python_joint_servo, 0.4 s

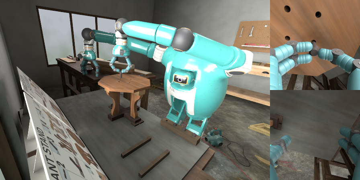R joints 100 86 -73 82 102 -94 87, 517 -430 1017, 0 1 -100, 38 -93 -1, 87, tips 0 -53 145, 12 52 146, -12 52 147. L joints 131 3 -72 47 -76 97 35, 441 -206 1064, 2 -1 -100, 78 -62 2, 8, tips 0 13 129, 12 -12 130, -12 -12 130. Torso joints 442. Base. Camera 872 388 1248, -63 -69 -36, -75 66 5
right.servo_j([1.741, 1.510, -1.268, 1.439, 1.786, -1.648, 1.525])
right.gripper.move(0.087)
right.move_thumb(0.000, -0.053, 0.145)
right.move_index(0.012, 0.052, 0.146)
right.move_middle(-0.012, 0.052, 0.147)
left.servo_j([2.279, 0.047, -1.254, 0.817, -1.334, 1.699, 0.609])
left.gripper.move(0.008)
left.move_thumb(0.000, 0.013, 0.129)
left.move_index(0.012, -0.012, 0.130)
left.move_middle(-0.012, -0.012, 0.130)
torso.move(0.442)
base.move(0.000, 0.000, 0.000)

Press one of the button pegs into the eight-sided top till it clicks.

right.gripper.move(0.088)
right.move_thumb(0.000, -0.053, 0.146)
right.move_index(0.012, 0.052, 0.147)
right.move_middle(-0.012, 0.051, 0.147)
left.servo_j([2.266, 0.050, -1.261, 0.837, -1.341, 1.685, 0.620])
left.gripper.move(0.000)
left.move_thumb(0.000, 0.008, 0.126)
left.move_index(0.012, -0.008, 0.128)
left.move_middle(-0.012, -0.007, 0.128)
